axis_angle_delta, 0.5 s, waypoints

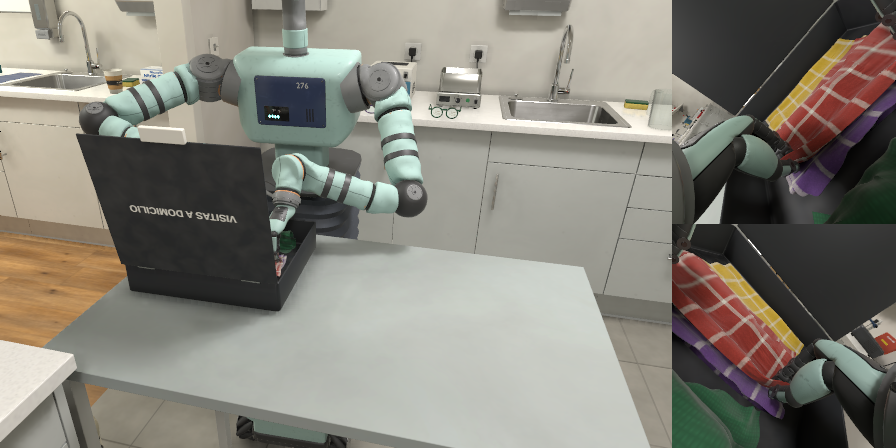R 405 -155 29, 7 0 -100, 100 -2 7, 3, tips 12 29 105, 17 43 106, 4 46 105. L 407 40 29, 7 -1 -100, -100 2 -7, 3, tips 12 -31 105, 17 -45 106, 4 -47 105. Base. Camera 1387 369 598, -89 -17 -43, -19 98 1

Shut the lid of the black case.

right position: 0.3 0.0 0.1; gripper: 3.3; thumb: 0.1 -1.2 -0.1; index: 0.1 1.9 0.0; middle: 0.0 1.6 0.0
left position: 0.2 0.0 0.0; gripper: 3.3; thumb: 0.0 1.5 0.0; index: 0.0 -1.6 0.0; middle: 0.0 -1.5 0.0
